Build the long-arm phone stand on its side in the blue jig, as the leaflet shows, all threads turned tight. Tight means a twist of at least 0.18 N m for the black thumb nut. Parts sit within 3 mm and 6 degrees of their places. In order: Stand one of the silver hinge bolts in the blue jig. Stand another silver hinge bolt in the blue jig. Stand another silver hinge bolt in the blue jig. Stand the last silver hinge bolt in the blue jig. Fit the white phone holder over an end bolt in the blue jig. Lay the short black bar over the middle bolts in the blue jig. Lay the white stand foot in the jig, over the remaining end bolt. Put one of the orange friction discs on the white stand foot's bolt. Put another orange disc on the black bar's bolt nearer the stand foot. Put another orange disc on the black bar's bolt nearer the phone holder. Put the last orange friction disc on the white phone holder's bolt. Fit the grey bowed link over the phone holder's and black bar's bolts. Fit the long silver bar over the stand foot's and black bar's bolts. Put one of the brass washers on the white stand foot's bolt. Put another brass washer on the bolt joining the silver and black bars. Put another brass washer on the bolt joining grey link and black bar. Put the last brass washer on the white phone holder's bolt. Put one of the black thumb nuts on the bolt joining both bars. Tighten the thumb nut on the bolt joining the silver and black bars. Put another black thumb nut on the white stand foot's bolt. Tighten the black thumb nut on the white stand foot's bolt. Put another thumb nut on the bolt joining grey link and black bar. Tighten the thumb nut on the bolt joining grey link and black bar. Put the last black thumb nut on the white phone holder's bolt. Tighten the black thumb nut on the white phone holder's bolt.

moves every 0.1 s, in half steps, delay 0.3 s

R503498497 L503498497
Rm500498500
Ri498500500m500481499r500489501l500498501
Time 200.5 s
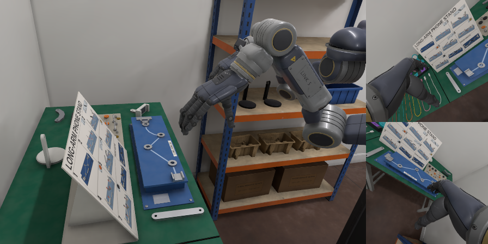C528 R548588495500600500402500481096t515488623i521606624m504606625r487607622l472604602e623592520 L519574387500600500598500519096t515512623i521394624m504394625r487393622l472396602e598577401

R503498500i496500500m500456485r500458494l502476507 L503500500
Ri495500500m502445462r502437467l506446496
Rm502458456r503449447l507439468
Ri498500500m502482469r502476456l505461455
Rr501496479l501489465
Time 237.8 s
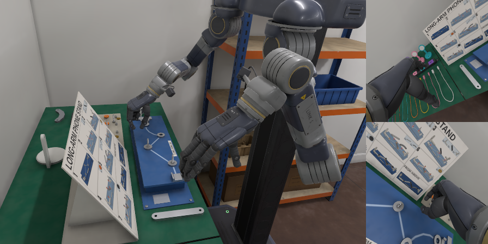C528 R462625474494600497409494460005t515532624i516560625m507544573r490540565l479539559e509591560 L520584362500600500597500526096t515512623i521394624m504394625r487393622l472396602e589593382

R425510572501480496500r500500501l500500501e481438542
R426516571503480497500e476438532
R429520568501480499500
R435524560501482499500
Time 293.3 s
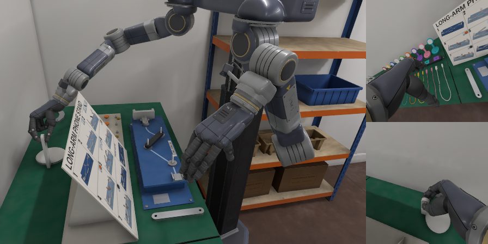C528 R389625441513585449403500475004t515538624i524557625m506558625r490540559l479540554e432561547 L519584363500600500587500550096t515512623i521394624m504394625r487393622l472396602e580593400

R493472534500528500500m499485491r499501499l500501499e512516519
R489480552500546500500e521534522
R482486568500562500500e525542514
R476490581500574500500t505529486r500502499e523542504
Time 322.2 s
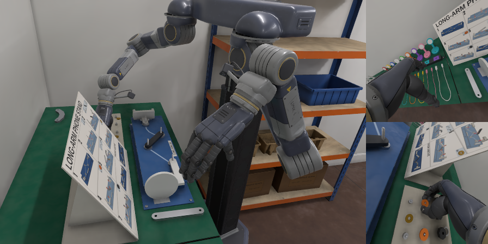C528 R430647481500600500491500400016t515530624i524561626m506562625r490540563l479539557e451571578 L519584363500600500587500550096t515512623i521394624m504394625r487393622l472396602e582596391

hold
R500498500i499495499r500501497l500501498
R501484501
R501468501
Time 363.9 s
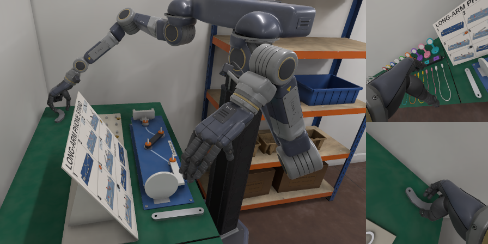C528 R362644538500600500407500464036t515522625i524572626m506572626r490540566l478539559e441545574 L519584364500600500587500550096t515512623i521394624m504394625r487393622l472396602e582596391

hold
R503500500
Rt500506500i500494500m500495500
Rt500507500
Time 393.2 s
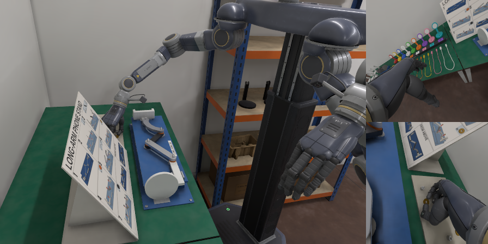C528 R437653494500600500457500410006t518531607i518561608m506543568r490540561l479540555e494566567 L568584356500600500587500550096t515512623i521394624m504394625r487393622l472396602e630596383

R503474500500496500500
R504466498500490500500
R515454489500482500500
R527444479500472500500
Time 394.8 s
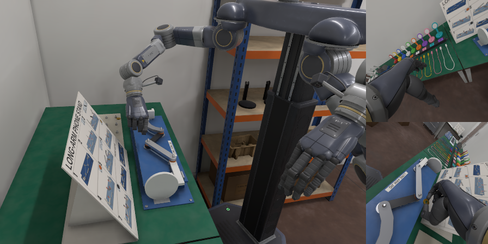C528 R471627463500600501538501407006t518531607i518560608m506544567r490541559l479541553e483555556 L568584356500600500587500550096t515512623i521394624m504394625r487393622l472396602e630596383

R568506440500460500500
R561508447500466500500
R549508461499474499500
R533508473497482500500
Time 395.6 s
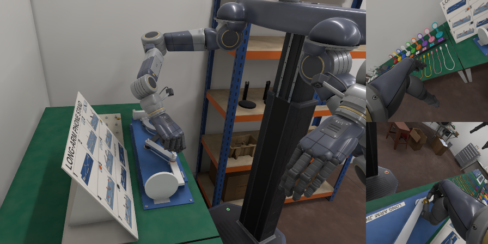C528 R499629437500600500581500442006t518531607i518560608m506544567r490541559l479541553e474558524 L568584355500600500587500550096t515512623i521394624m504394625r487393622l472396602e630596383

hold
hold
R500498503
hold
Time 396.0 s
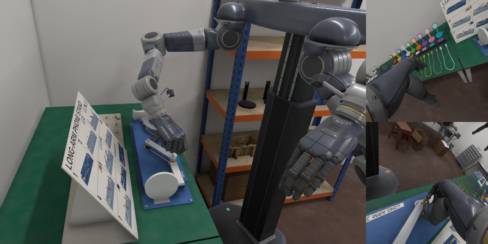C528 R499629437499600500582501442006t517532607i518561608m506544567r490542559l479541553e474558524 L568584355500600500587500550096t515512623i521394624m504394625r487393622l472396602e630596383

hold
R500506506
R502514507
R502512504
R501508501
R501506499
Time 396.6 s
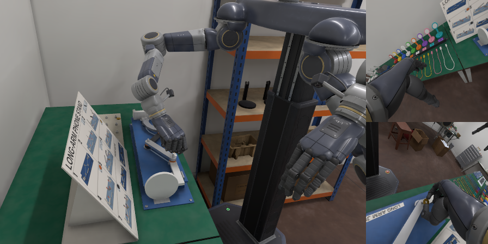C528 R499630438499600500582501442006t517532607i518561608m506544567r490542559l479541553e474559524 L568584355500600500587500550096t515512623i521394624m504394625r487393622l472396602e630596383

R501506499
R500506500
R501504501
R501502501
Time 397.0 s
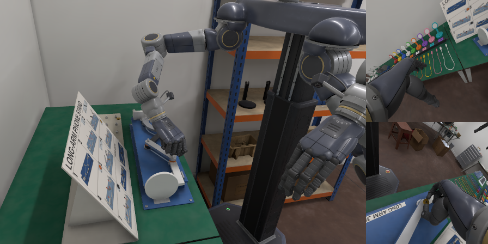C528 R499632438500600500582500442006t517532607i518561608m506544567r490542559l479541553e475560524 L568584355500600500587500550096t515512623i521394624m504394625r487393622l472396602e630596383

hold
hold
hold
R500506503
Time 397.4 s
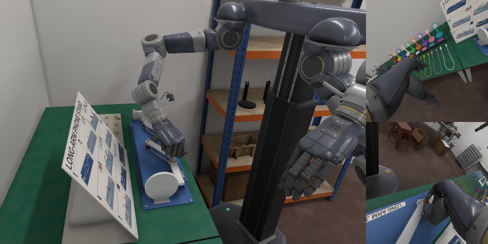C528 R499633437499600500582501442006t517532607i518561608m506544567r490542559l479541553e475561523 L568584355500600500587500550096t515512623i521394624m504394625r487393622l472396602e630596383

R500510503t500502499i501497499
Rt500501500i500499500
R503502503t500499500i500501500
Rt500497500i499502500
Rt500496500i500504499
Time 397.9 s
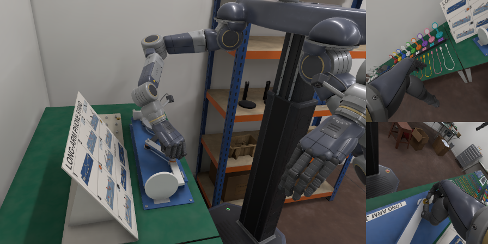C528 R499635437500600500582501442006t517532607i519561608m506544567r490542559l479541553e475562523 L568584355500600500587500550096t515512623i521394624m504394625r487393622l472396602e630596383

Rt500495500i499507500m500499503r500500502l500500502
Ri499506500m500499505r500498503
Rm500500505r500498504
Rm500500504r500498503l500500502
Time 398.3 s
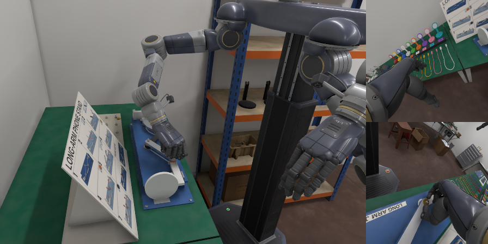C528 R499635437499600500582501442011t517528607i518563608m506544567r490542559l479541553e475562523 L568584355500600500587500550096t515512623i521394624m504394625r487393622l472396602e630596383

Rm500500503r500500502
Rr500500502l500500502
hold
Rr500500502
R500496503r500501501l500499501
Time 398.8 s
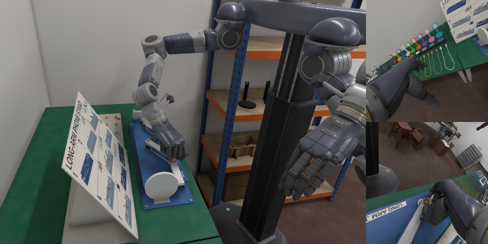C528 R499635438499600500582501442016t517525607i517568608m506543574r490540565l478541557e475562523 L568584355500600500587500550096t515512623i521394624m504394625r487393622l472396602e630596383

R497482506500502500500
R492466515500506500500
R476464535500514500500l501500501e503488548
R462470557499520499500e508486572
R453478573499524499500l501500501e516484587
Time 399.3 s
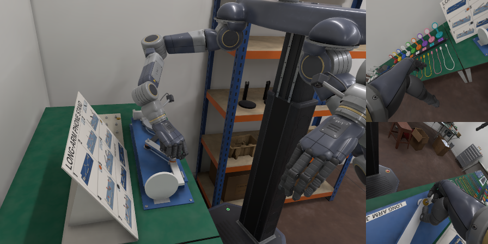C528 R499633438499600500581501442016t517525607i517568608m506543574r490540566l478540558e475561524 L568584355500600500587500550096t515512623i521394624m504394625r487393622l472396602e630596383

R445484582500528500500l500499501e523486588
R444490584500528500500e532492590
R444494584500528500500
R444496584501528499500
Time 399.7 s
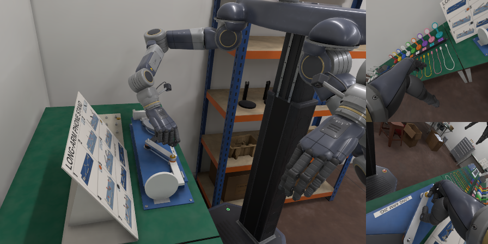C528 R490626451500600500570500429016t517525607i517568608m506543574r490540566l479540559e478556544 L568584355500600500587500550096t515512623i521394624m504394625r487393622l472396602e630596383

R444498584503528500500
R444502584501528501500
R444504584500528500500
R444506584500526500500
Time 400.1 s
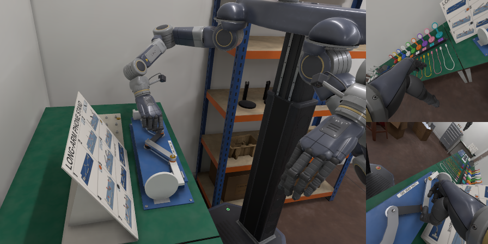C528 R477625470500600500553500415016t517525607i517568608m506543574r490540566l478539560e487554562 L568584355500600500587500550096t515512623i521394624m504394625r487393622l472396602e630596383

R445508582500526500500
R445510582500528500500e537510533
R445512582501528501500e533512527
R445514582501528501500
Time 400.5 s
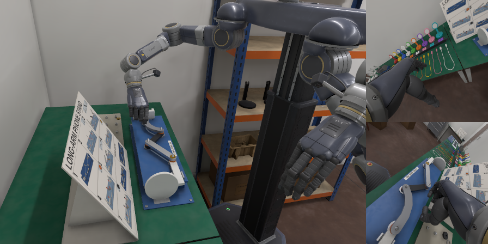C528 R465626486500600500536500407016t517525607i517568608m506543574r490540566l478539560e494554570 L568584356500600500587500550096t515512623i521394624m504394625r487393622l472396602e630596383

R445518582500528500500
R446522581500528500500
R446524578501528501500
R446530578501528501500
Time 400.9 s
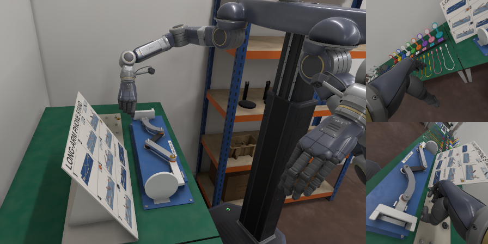C528 R452629504500600500515500401016t517525607i517568608m506543574r490540566l478539560e501556577 L568584356500600500587500550096t515512623i521394624m504394625r487393622l472396602e630596383

R449536575500526500500
R456538568500524500500
R463538556501522501500
R474534541501518501500
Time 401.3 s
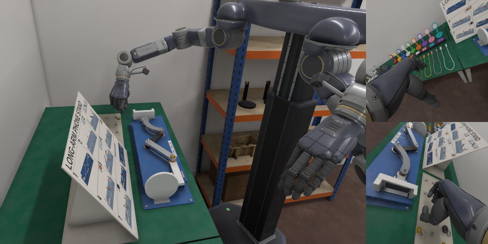C528 R438636524500600500491500400016t517525607i517568608m506543574r490540566l478539560e504561578 L568584356500600500587500550096t515512623i521394624m504394625r487393622l472396602e630596383

R484528526501512501500
R492516512501506501500
hold
hold
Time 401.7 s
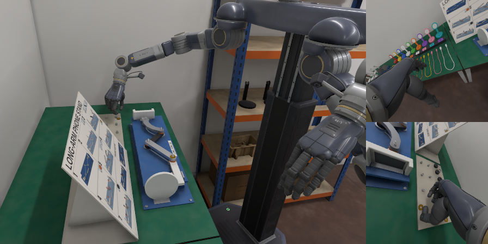C528 R430644536500600500475500403016t517525607i517568608m506543574r490540566l478539560e503566576 L567584356500600500587500550096t515512623i521394624m504394625r487393622l472396602e630596383

hold
hold
hold
hold
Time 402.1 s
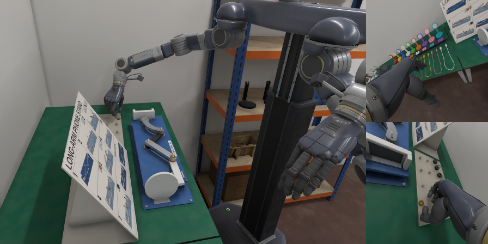C528 R430646536500600500474500403016t517525607i517568608m506543574r490540566l478539560e503566575 L567584356500600500587500550096t515512623i521394624m504394625r487393622l472396602e630596383

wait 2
R504510498
R504522498
R504524498
R503522500499502501500
R503518500
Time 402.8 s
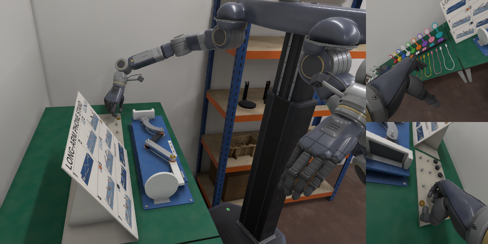C528 R430647536500600500474500403016t517525607i517568608m506543574r490540566l478539560e503567575 L568584356500600500587500550096t515512623i521394624m504394625r487393622l472396602e630596383

R501510501
R501506501
hold
R501500499
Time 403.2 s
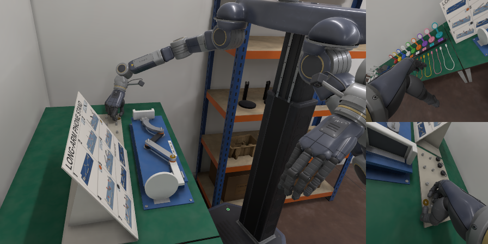C528 R430652536500600500473500404016t517525607i517568608m506543574r490540566l478539560e503570574 L567584356500600500587500550096t515512623i521394624m504394625r487393622l472396602e630596383

Rt501504500i501496500
Rt501505500i501495500
Ri500495500
Ri500495500
Ri500495500
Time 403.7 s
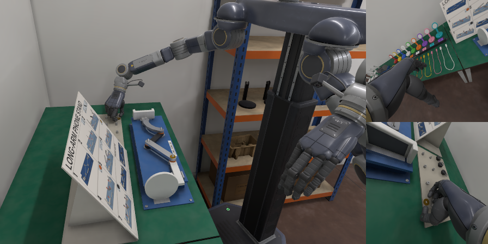C528 R430653536499600500473500404013t517527607i518566608m506543574r490540566l478539560e503571573 L568584356500600500587500550096t515512623i521394624m504394625r487393622l472396602e630596383

Rt500502499i501495500
Rt500503499i501495500
Rt500500499i500499499l501500499
Rt500502498i500498498m500500497r500500497l501500497
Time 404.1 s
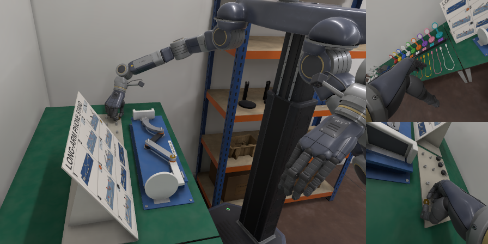C528 R430653536500600500473500404007t518531607i518560608m506543574r490540566l478539560e503571573 L568584356500600500587500550096t515512623i521394624m504394625r487393622l472396602e630596383

Ri500498498
Rt500504499i501496499m500500497r500500497
Rt500503499m500500497r500500497l500500497
Rm500500497
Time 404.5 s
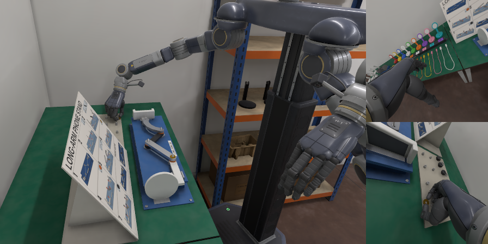C528 R430653536500600500473500404006t518530606i518560608m506544573r490540565l479539559e503571573 L568584356500600500587500550096t515512623i521394624m504394625r487393622l472396602e630596383

Rm500500497r500501497l500501498
R503496500
R503490500
R501484501
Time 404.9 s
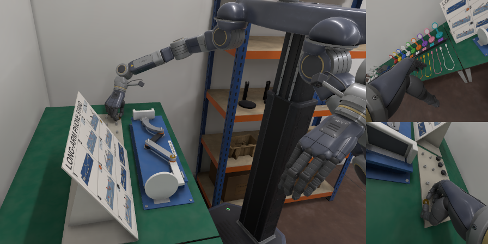C528 R430653536499600500473500404006t518531607i518560608m506544569r490540561l479539555e503571573 L568584356500600500587500550096t515512623i521394624m504394625r487393622l472396602e630596383

R501480501
R503474500500498500500
R504466496500494500500
R511452485500488500500
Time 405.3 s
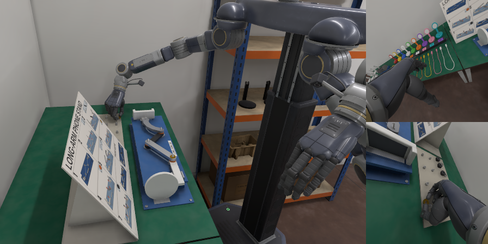C528 R430651536499600500473500404006t518531607i518560609m506544567r490541560l479540554e503570574 L567584356500600500587500550096t515512623i521394624m504394625r487393622l472396602e630596383

R521442468499482499500
R532442446500476500500
R543446428500474500500
R551454419500472500500
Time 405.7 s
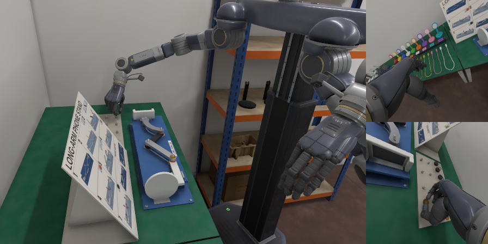C528 R432642534500600500480500402006t518531607i518560609m506544567r490541560l479540554e503563577 L567584356500600500587500550096t515512623i521394624m504394625r487393622l472396602e630596383

R552464415500472500500
R555474412499472499500
R556480411499472499500
R555486409500472500500e470496476
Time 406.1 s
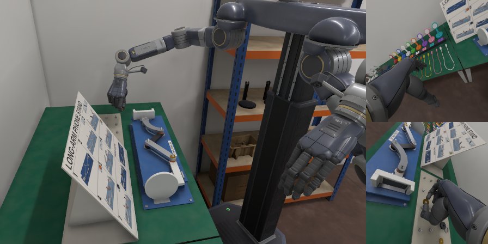C528 R441631517499600500501500400006t518531607i518560609m506544567r490541560l479540554e502557577 L568584356500600500587500550096t515512623i521394624m504394625r487393622l472396602e630596383

R555488409500472500500e467500471
R555492409500474500500i500495497m500501499r500501499l500501499e466500466
R555496409500474500500
R556500411499472499500
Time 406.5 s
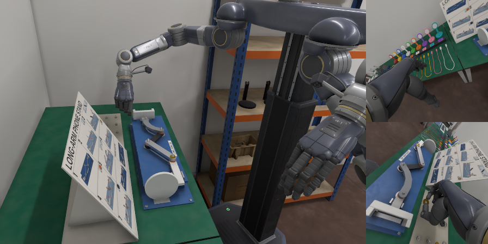C528 R452627500500600500520500402006t518531607i518560609m506544567r490541560l479540554e498555574 L568584356500600500587500550096t515512623i521394624m504394625r487393622l472396602e630596383

R555500412499472499500
R549504418500474500500
R543508428499478501500
R534510447499484501500
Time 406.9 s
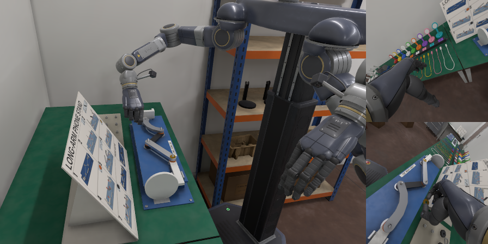C528 R465627477500600500542500409006t518531607i518560608m506545567r490542559l478541553e487555561 L568584355500600500587500550096t515512623i521394624m504394625r487393622l472396602e630596383

R525508463500488500500
R513504482
hold
R501498501
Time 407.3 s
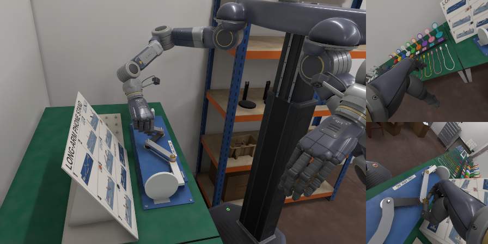C528 R473628463499600501555501416006t518531607i518560608m506545566r490542559l478541553e482556553 L568584355500600500587500550096t515512623i521394624m504394625r487393622l472396602e630596383

hold
R501500501
R503506503
R502514504
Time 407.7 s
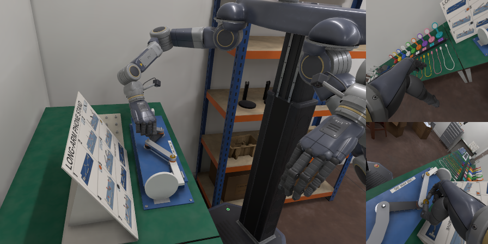C528 R475629461500600501557501418006t518531607i518560608m506545566r490542559l478541553e480557550 L568584356500600500587500550096t515512623i521394624m504394625r487393622l472396602e630596383

R501512501
R500508500
R501506499
R501506499
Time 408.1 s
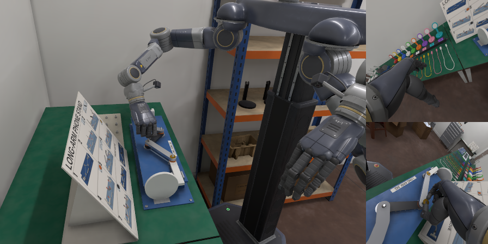C528 R475631461500600500557500418006t518531607i518560608m506545566r490542559l478541553e481558550 L568584355500600500587500550096t515512623i521394624m504394625r487393622l472396602e630596383

R500506500
R501506501
hold
hold
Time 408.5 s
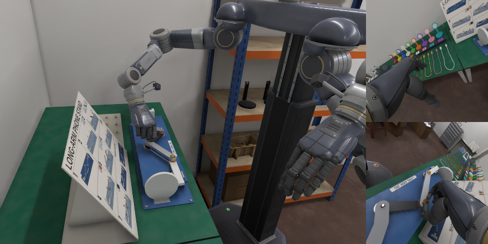C528 R475632460500600501557501418006t518531607i518560608m506545566r490542559l478541553e480559549 L568584355500600500587500550096t515512623i521394624m504394625r487393622l472396602e630596383

hold
R501504501
R501510501t499502499i501496498
Rt499501500i500499500
Rt500499500i500501500
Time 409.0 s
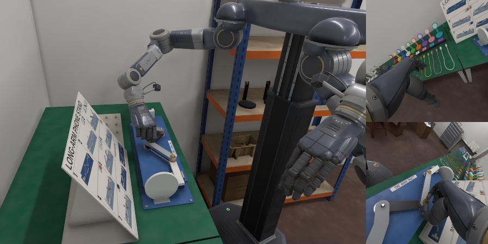C528 R475633460500600500557501418006t518531607i518560608m506545566r490542559l478541553e481559549 L568584355500600500587500550096t515512623i521394624m504394625r487393622l472396602e630596383

Rt501497500i500502500
Rt501496500i500504500
Rt500495500i499508500m500499503r500500502l500499502
Rt499497499i499506499m500499505r500500503l501498503
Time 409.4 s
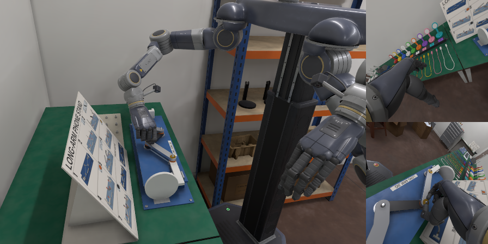C528 R475635460500600501557500418007t518531607i518560608m506545566r490542559l478541553e481560549 L568584355500600500587500550096t515512623i521394624m504394625r487393622l472396602e630596383

Rm500500505r500501504l500499502
Rm500500504r500500502l500500502
Rm500500503r500500502l500500502
hold
